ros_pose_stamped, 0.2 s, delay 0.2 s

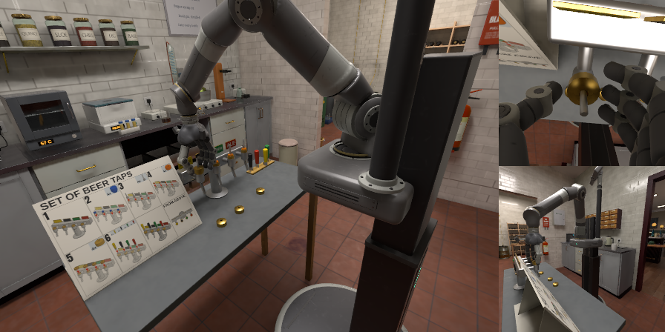R 565 232 1017, 0 -1 -100, 14 -99 1, 49, tips 0 -37 176, 30 34 178, 0 35 179, -30 34 178. Base. Camera -190 668 1392, 66 -62 -42, -70 -71 -6
pose: {position: {x: 0.5648, y: 0.2320, z: 1.0172}, orientation: {x: 0.997, y: 0.072, z: 0.000, w: 0.004}}
gripper: {position: 0.0487}
thumb: {thumb_x: 0.0000, thumb_y: -0.0367, thumb_z: 0.1763}
index: {index_x: 0.0303, index_y: 0.0342, index_z: 0.1783}
middle: {middle_x: 0.0000, middle_y: 0.0352, middle_z: 0.1786}
ring: {ring_x: -0.0303, ring_y: 0.0341, ring_z: 0.1778}
base: {forward: 0.0000, left: 0.0000, turn_left: 0.000}

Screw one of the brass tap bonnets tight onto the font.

pose: {position: {x: 0.5634, y: 0.2318, z: 1.0178}, orientation: {x: 0.870, y: 0.493, z: -0.001, w: 0.002}}
gripper: {position: 0.0486}
thumb: {thumb_x: 0.0000, thumb_y: -0.0375, thumb_z: 0.1762}
index: {index_x: 0.0303, index_y: 0.0344, index_z: 0.1784}
middle: {middle_x: 0.0000, middle_y: 0.0349, middle_z: 0.1785}
ring: {ring_x: -0.0303, ring_y: 0.0338, ring_z: 0.1780}
